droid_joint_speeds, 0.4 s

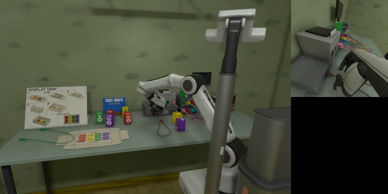R joints -27 33 76 -72 92 114, 737 151 889, 42 -2 -91, -4 -100 0, 6, tips 25 47 155, 25 87 157, 9 61 101, -14 56 89, -30 56 82. Torso joints 344. Base. Camera -557 544 1391, 94 -21 -27, -22 -98 1

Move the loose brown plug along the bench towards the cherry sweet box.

[-0.01, -0.05, 0.06, 0.00, -0.02, 0.03, 0.96, 0.000, 0.000, 0.000, 0.000, 0.000, 0.000, 0.001, 0.000, 0.005, 0.000, 0.003, 0.006, -0.001, 0.000, 0.002, 0.000, 0.000, 0.000, 0.000]
